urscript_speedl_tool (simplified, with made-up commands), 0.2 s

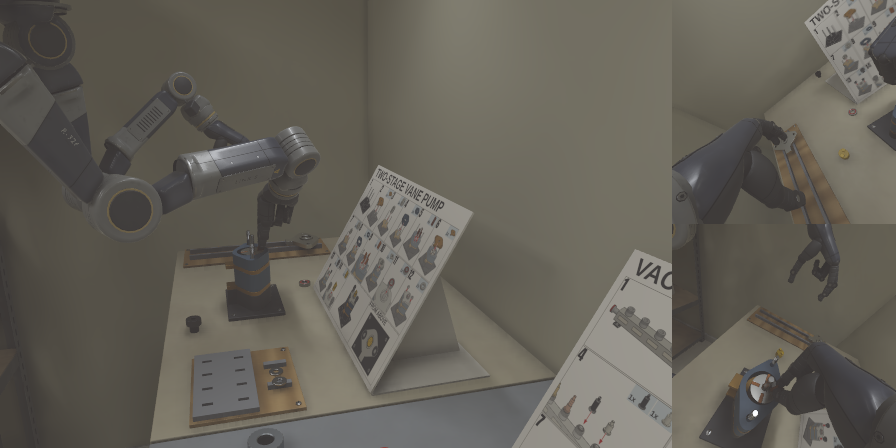R -155 324 1044, -22 98 3, -21 -8 98, 0, tips 16 36 124, 17 51 125, 6 45 63, -10 43 56, -22 42 51. L -242 240 1280, 1 100 0, -97 1 -22, 81, tips 15 1 124, 24 -95 125, 6 -95 125, -10 -41 66, -21 -39 60. Base. Camera 1308, -1 27 96, 100 2 0

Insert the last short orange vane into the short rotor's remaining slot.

right: speedl(in_tool([0.008, -0.004, 0.006, -0.10, -0.22, 0.00]), a=5)
right: rq_move(255)
right: set_thumb([0.000, 0.000, 0.000])
right: set_index([0.000, 0.000, 0.000])
right: set_middle([0.000, 0.000, 0.000])
right: set_ring([0.000, 0.000, 0.000])
right: set_little([0.000, 0.000, 0.000])
left: speedl(in_tool([-0.002, 0.000, 0.001, 0.00, 0.00, 0.00]), a=5)
left: rq_move(40)
left: set_thumb([0.000, 0.000, 0.000])
left: set_index([0.000, 0.000, 0.000])
left: set_middle([0.000, 0.000, 0.000])
left: set_ring([0.000, 0.000, 0.000])
left: set_little([0.000, 0.000, 0.000])
set_base([0.000, 0.000, 0.00])
